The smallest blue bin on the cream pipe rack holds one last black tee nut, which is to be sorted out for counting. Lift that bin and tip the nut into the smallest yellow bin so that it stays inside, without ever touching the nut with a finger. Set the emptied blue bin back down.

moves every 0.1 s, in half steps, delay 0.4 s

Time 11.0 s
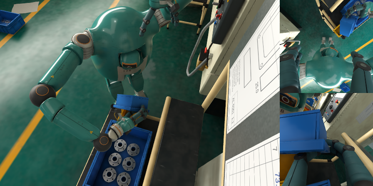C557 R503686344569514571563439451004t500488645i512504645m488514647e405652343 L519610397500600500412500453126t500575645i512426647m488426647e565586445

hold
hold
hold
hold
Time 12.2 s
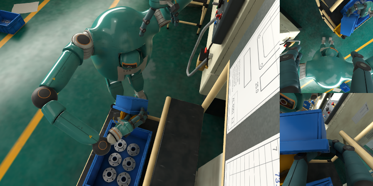C557 R503686344569514571562437452004t500489645i512504646m488514647e405652343 L519610397500600500412500453126t500575645i512426647m488426647e565586445

R507466550458490503500
R507464552458490503500
R505462550458490503500
R505456542460490503500
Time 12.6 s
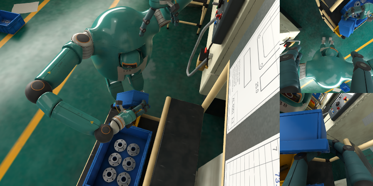C557 R504681353564535568565428476004t500489644i512505646m488514647e402642345 L519610397500600500412500453126t500575645i512426647m488426647e565586445

R505450530460490501500
R506442514458488497500
R506436500458490495500
R508432488460490495500e507454520
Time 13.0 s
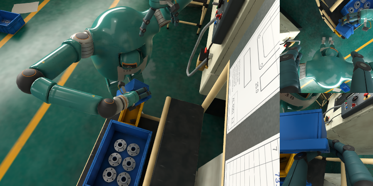C557 R506672363558557558568426504004t500489644i512505646m488514647e400630349 L519610397500600500412500453126t500575645i512426647m488426647e565586445

R509428480460490495500e509454520
R511430474458490493500
R511432472458490493500
R509440470460492493500
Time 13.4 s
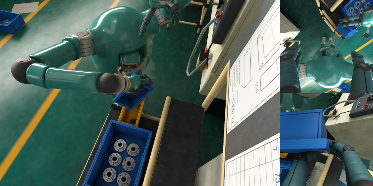C557 R508657362557572539563431536004t500489644i512505646m488514647e401620353 L519610397500600500412500453126t500575645i512426647m488426647e565586445

R509444466458492493500
R511450460458490493500
R515456458458490493500
R521472453458490493500
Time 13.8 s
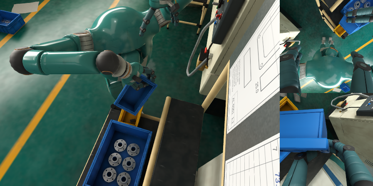C557 R510643355559579519556444561004t500489644i512505646m488513646e403613356 L519610397500600500412500453126t500575645i512426647m488426647e565586445

R525486449458490493500
R533504447458492491500
R539518447458492491500
R545530447458490493500e520500493
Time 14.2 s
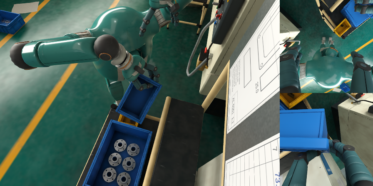C557 R513635346562579501549461578004t500489644i512505646m488513646e406609358 L519610397500600500412500453126t500575645i512426647m488426647e565586445

R549536447458490493500
R549538447458492493500
R545542447462492493500
R539540453468492493500
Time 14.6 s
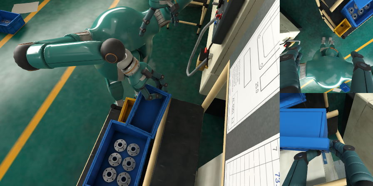C557 R521639334567572481541485590004t500489644i512506646m488513646e410610356 L519610397500600500412500453126t500575645i512426647m488426647e565586445

R533538461474494495500
R523536473482498494500
R516534482490500496500t500525486i500483491
R508532488
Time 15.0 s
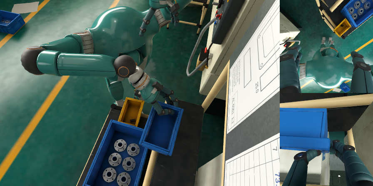C557 R531647322572561467535510593004t500489644i512506646m488513646e416613353 L519610397500600500412500453126t500575645i512426647m488426647e565586445

R504528492
R504526494500500500500
R504520496
R502514496500500500500e500500500
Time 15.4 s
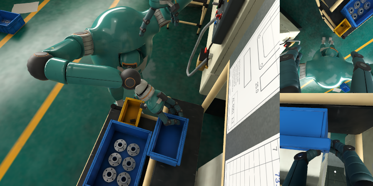C557 R535655318574556463534517593004t500489644i512506646m488513646e419616350 L519610397500600500412500453126t500575645i512426647m488426647e565586445

R498514498
hold
hold
hold
